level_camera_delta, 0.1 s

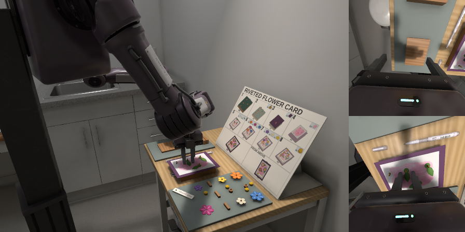R 25 526 823, 0 100 0, 98 0 20, 23. L -57 479 1033, 0 100 0, 33 0 -94, 110. Base. Camera 567, -2 37 93, 100 6 0

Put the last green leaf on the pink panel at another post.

R499487498500499500500
